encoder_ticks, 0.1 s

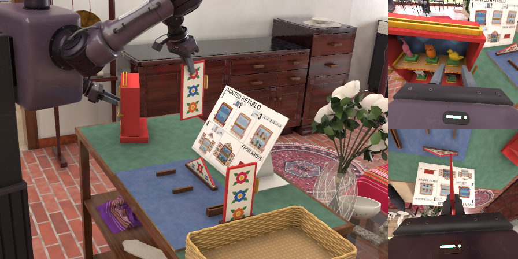R joints 134 39 -117 114 -72 7 165, 521 -158 403, 42 -3 -90, 4 100 -1, 7. L joints 61 83 -108 109 15 5 -112, 509 278 172, 74 -51 -44, -57 -82 0, 41. Torso joints 828. Base. Camera -577 -1342 825, 64 67 -37, 74 -68 4
3577,2488,719,3350,1229,2129,3928,7,2736,2996,824,3292,2224,2108,769,41,828,0,0,2048

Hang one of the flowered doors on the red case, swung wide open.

3547,2434,746,3372,1265,2116,3947,0,2739,3063,820,3371,2180,2058,769,41,829,0,0,2048
